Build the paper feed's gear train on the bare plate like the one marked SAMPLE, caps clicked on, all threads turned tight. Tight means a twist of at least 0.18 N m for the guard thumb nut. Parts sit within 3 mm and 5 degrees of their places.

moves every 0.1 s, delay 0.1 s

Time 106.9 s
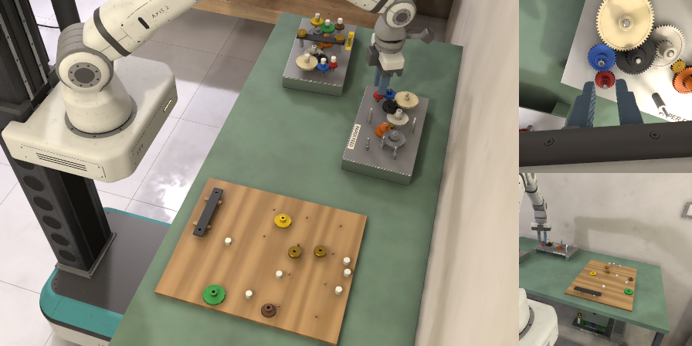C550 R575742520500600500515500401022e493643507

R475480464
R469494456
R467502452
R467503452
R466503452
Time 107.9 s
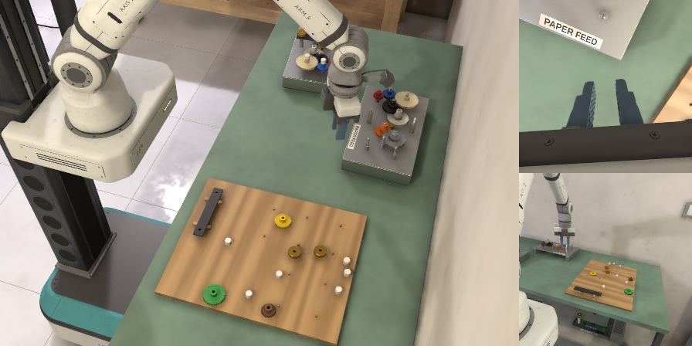C550 R543739475500600500515500401022e474620486

R468515453
R468515453
R468515454
R468514454
R468514454
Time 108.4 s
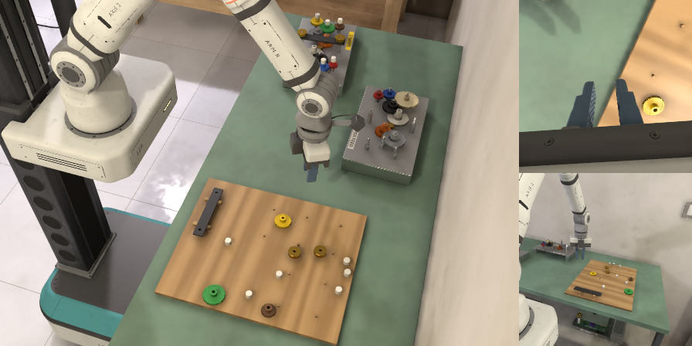C550 R526747451500600501515501401022e469619474

R469514455
R475511464
R482507475
R491503488
R497501496
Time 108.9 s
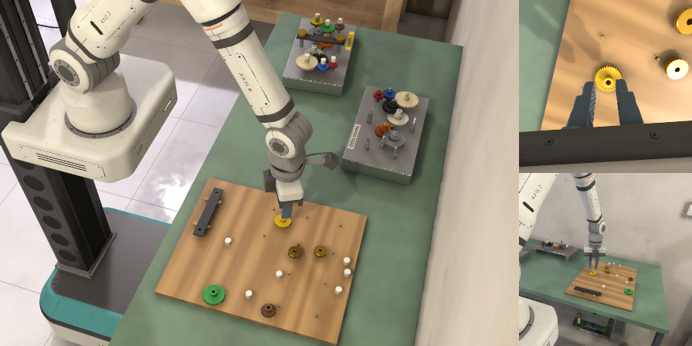C550 R514752433500600501515501401022e465620462

R500500500
hold
R500501500
R500507500
R500513500
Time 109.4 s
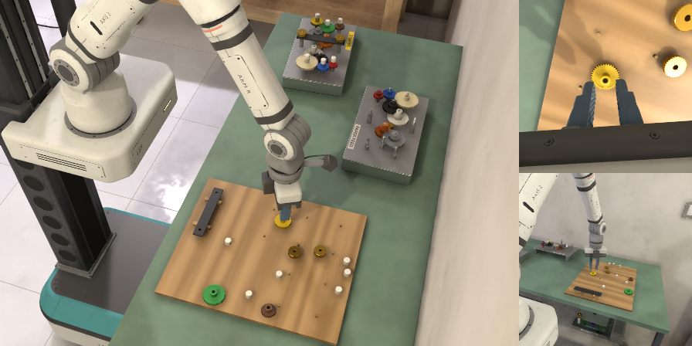C550 R513753433500600500515500401022e465620461

R500515500
R500514500
R500509500
R500505500
hold
